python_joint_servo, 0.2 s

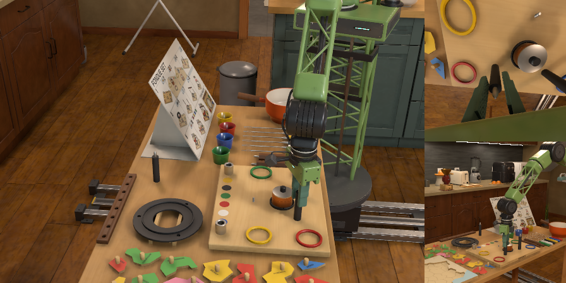R joints -11 70 68 0 43 59, 1047 200 77, -1 0 -100, -74 -67 0, 28. Torso joints 816. Base. Camera 2158 504 885, -78 -39 -49, -45 89 0
arm.servo_j([-0.199, 1.222, 1.182, 0.007, 0.743, 1.033])
arm.gripper.move(0.028)
torso.move(0.816)
base.move(0.000, 0.000, 0.000)

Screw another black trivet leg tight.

arm.servo_j([-0.200, 1.222, 1.181, 0.004, 0.745, 0.693])
